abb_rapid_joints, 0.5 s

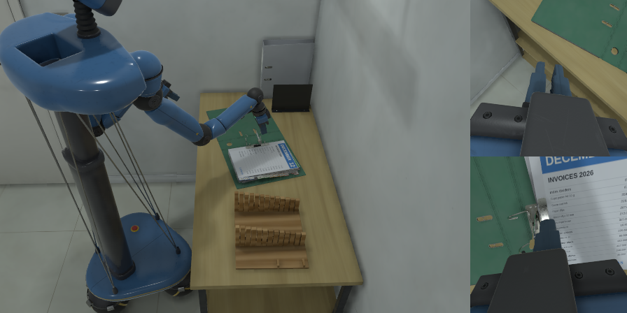R joints 7 31 78 -6 -96 23, 650 -308 917, 20 -12 -97, -52 -86 0, 0. L joints -12 -10 138 -1 -85 0, 470 133 1000, 67 -14 -73, -21 -98 -1, 13. Torso joints 696. Base. Camera -586 -1259 2155, 54 50 -67, 68 -73 1
T_ROB_R: MoveAbsJ [7.1,30.6,78.3,-5.6,-96.2,22.9], vmax, fine, tool0;
T_ROB_R: g_MoveTo 0.0;
T_ROB_L: MoveAbsJ [-12.3,-10.1,138.2,-0.5,-84.9,-0.1], vmax, fine, tool0;
T_ROB_L: g_MoveTo 12.9;
Set_torso [696.0];
Set_base [0.0,0.0,0.0];

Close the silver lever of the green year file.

T_ROB_R: MoveAbsJ [5.4,32.9,74.3,-5.3,-96.3,24.8], vmax, fine, tool0;
Set_base [-0.1,0.1,0.0];
